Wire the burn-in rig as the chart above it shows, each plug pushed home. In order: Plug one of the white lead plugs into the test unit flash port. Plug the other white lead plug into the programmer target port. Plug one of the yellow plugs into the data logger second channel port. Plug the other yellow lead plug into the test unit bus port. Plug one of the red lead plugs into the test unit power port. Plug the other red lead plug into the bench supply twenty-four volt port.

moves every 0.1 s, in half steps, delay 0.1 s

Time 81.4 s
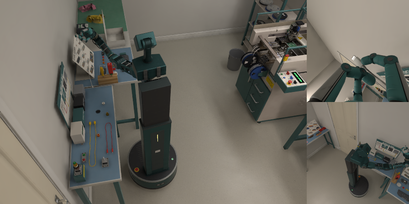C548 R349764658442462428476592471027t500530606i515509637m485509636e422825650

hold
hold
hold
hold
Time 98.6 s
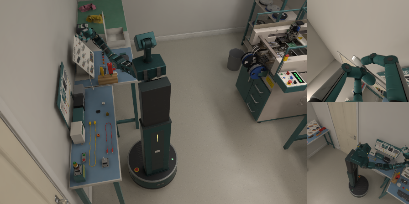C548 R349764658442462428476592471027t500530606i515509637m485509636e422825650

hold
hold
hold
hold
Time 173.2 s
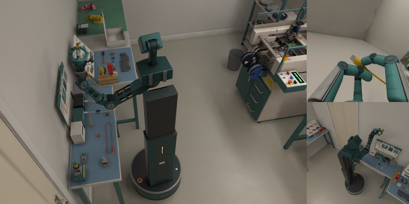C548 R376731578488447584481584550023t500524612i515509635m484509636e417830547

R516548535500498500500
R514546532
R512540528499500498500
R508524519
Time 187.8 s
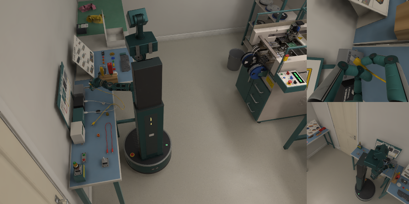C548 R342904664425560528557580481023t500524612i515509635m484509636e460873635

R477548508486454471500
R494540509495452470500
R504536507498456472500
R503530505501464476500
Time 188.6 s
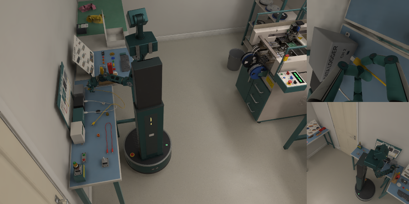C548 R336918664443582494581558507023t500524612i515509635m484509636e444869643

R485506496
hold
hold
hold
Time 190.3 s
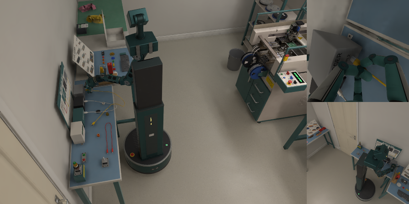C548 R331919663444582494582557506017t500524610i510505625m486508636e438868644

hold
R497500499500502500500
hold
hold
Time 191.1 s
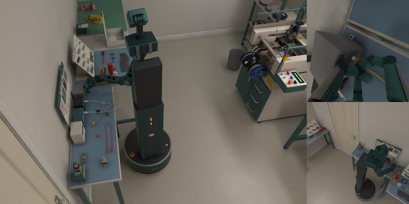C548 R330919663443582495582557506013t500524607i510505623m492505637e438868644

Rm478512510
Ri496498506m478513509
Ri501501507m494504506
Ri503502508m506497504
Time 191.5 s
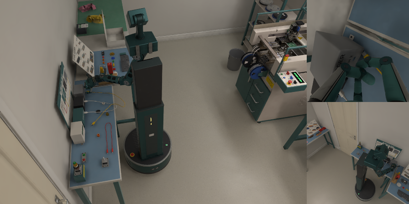C548 R330919663443582495582557506029t500529606i504502631m470517648e438867644

Ri504502508m511494504
Rt500500499i504502508m509495503
Ri504503507
Rt500501500i505503507m503498500
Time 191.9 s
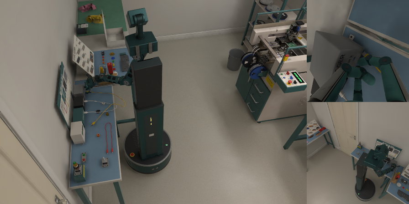C548 R330919663443582495582557506026t500529606i509505641m479512652e438867644

Rt500500501i506503507m502499500
Ri506503507
Ri506504506
hold
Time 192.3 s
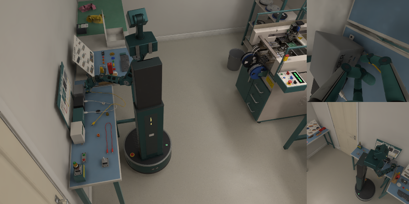C548 R330919663443582495582557506030t500530606i515509650m481511652e438867644

hold
R503500501
hold
hold
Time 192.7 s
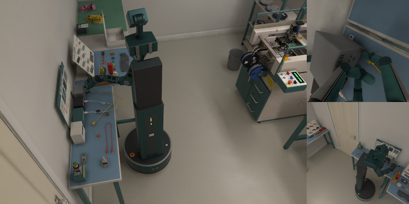C548 R331919663443582495582557506032t500529606i518511652m481511652e438868644

hold
R511492502502500503500
R527486504502502506500
R545476506504504509500
R556468508505506511500
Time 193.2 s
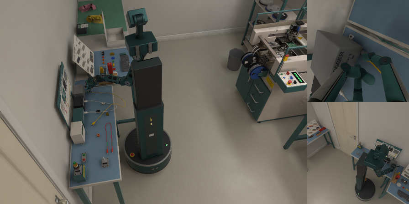C548 R334917664441581496581559506032t500529607i518511652m481511652e445870642

R556468508505506511500
R546474508504506509500
R527486504
hold
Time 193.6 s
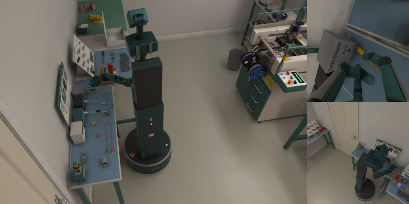C548 R345910665435576502576565504032t500529606i518511652m481511652e456872638

R498500501
hold
hold
hold
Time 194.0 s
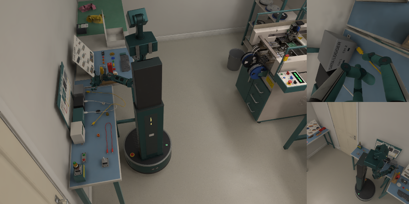C548 R345910666435576502576565504032t500529606i518511652m481511652e456872638

R489508502498504497500
R477518506496508491500
R467524508496512486500
R465528509494512484500
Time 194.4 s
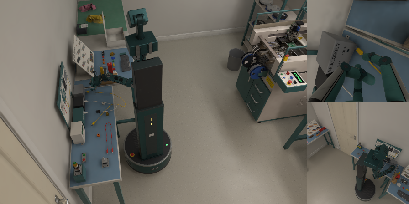C548 R342913666439579502579561500032t500529607i518511652m481511652e451871640

R468522507495512489500
R479516504497510492500
R489508502
hold
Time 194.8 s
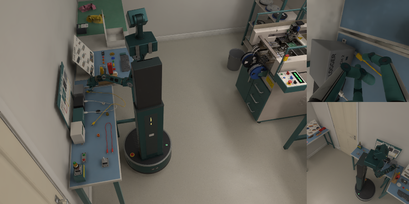C548 R336917667445584504583555492032t500529606i518511652m481511652e444870642

hold
hold
hold
Ri494496500m507496500
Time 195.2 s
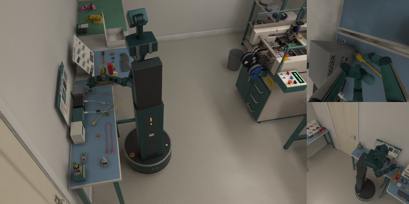C548 R336917668445584505583555492032t500529607i518511652m481511652e444870642

hold
hold
hold
hold
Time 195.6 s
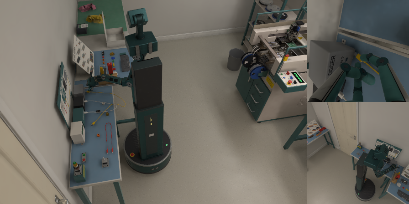C548 R336917668445584505583555492023t500529606i513507652m487507652e444870642

hold
hold
hold
hold
R489510495
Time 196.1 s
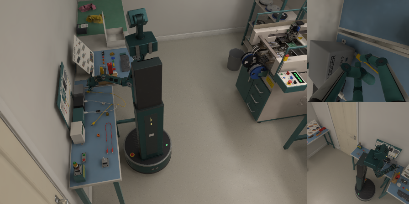C548 R336917668445584505583555492022t500529606i512507652m488507652e444870642

R479522490501500497500
R482526491
R495520496
R512514499500498500500
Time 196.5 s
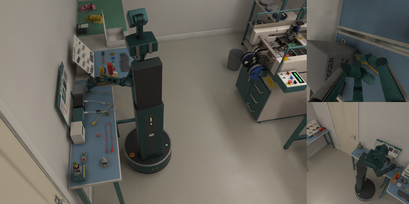C548 R333921666446584505584554493022t500529607i512507652m488507652e441869642

R524510501500496500500t500500499
R533508500500494500500m497501502
R536504500500494500500t500500501m494504504
R536502500500494500500t500500501m490506506
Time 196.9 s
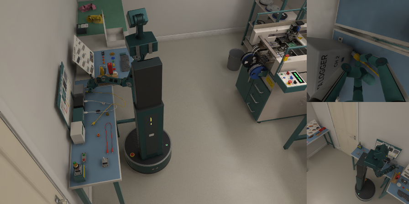C548 R338923666446584503584554495021t500529606i512507652m489506652e446870641

R530492502500496500500m498501501
R527482504m502499499
R522474507
R512482507m503498498
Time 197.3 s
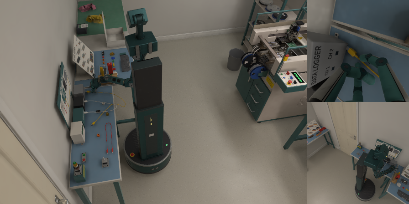C548 R344920667446584502584554497024t500529607i512507652m486508654e451871640

R505494504
hold
hold
R496500498500502507500
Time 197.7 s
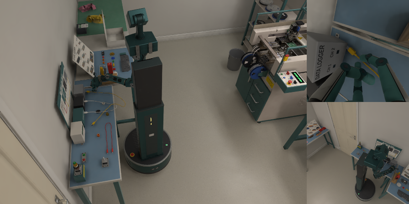C548 R345919667446584502584554497022t500529607i512507652m488507653e452872640

R493500497500506514500
R488502496502522521500
R481500496501536523500
R477502494502544525500
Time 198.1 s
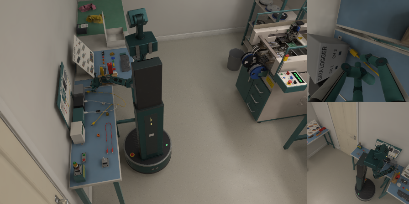C548 R343919667438578509577563489022t500529607i512507652m488507653e453872638

R475500495504544524500
R477498494503542515500
R481498496501540504500
R486500500497534492500
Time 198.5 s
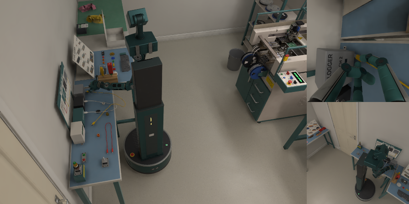C548 R338918666434569529561573468022t500529607i512507652m488507653e448871635

R489500502493526483500t500500499
R491498501488518474500
R493498500483512471500
R493498500482506469500t500500501
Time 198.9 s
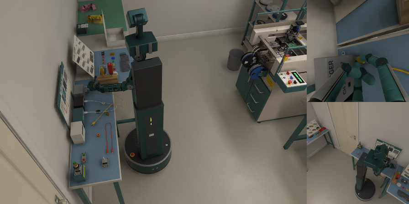C548 R336919667449578535563562454022t500529606i512507652m488507653e440869635

R493498500481502472500t500500501
R494498502485498477500
R496498501488496482500
R498500501491494487500
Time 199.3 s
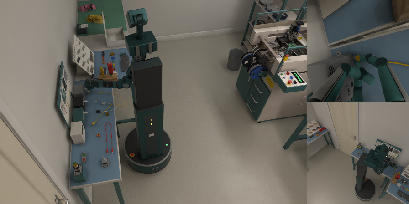C548 R335919666465590526573544447022t500529607i512507652m488507653e433866637

R500498500493496493500
R500500500495498496500
Rt500500499
R500500500
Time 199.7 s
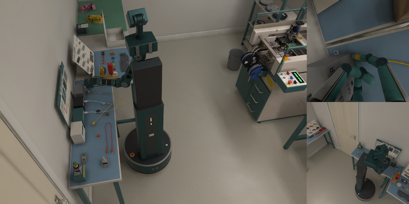C548 R335919666469593521576537447022t500529607i512507652m488507653e431865637

hold
hold
Rt500500501i506504501m493504500
hold
Ri506503500
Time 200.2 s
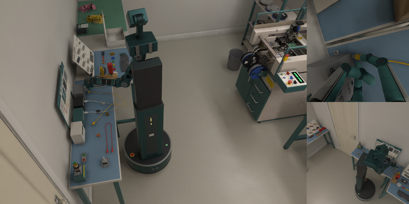C548 R335919666469593521576537447028t500529607i516509653m484509652e432866637

hold
hold
hold
hold
hold
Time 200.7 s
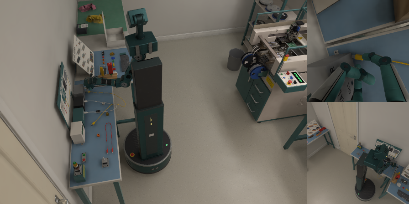C548 R335919666469593521576537447032t500529607i519511652m481511653e432866637

hold
R501516502
R502530506503498501500
R502528511
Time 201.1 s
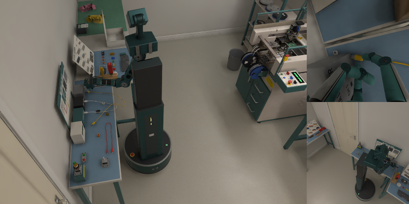C548 R335922667469593521576538448032t500529607i519511652m481511653e431865638

R501518516500500500500
R501508523
R503502529
R503498529
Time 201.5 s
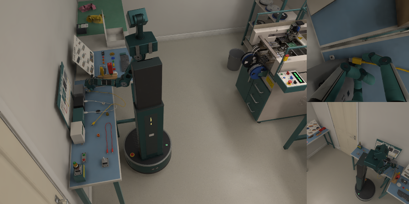C548 R336924671469593521576538447032t500529607i519511652m481511653e431865639

R503496527
R502484513
R501474504
R499478498
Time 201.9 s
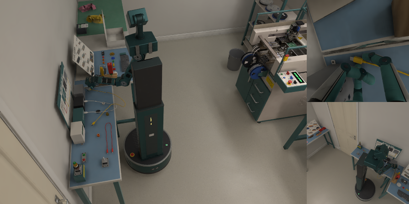C548 R336921675469593521576538448032t500529607i519511652m481511653e431865640

hold
hold
R500500500
hold
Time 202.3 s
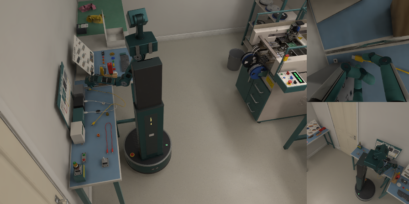C548 R336920674469593521576538448032t500529607i519511652m481511653e431865640

hold
R503484501502500506500t500477519i502501485m499501484
R504466499503500512500t500450530
R507440500503500519500t500453527i502501487
R510420501505502526500t500468513
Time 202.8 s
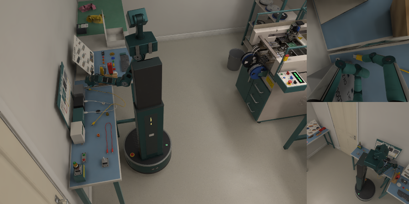C548 R336916674464590523574543448013t500498630i519511639m482511639e436867639

R511406502506502527500t500487504
R510402501506502527500
R507412500505502526500t500498500
R507430500503500519500t500500499
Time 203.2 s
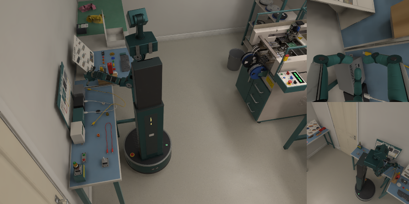C548 R338896675447581526564558449030t500477638i520511637m480512637e444870638

R503460501502500511500
Rt500500499
hold
hold
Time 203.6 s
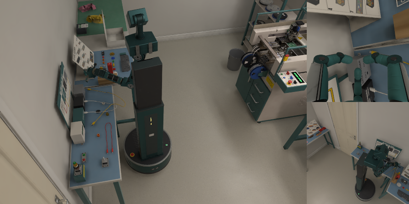C548 R338889675442577528559563450030t500477637i520511637m480512637e445870638

R500500500
hold
B496500500
B484500500
B468500500
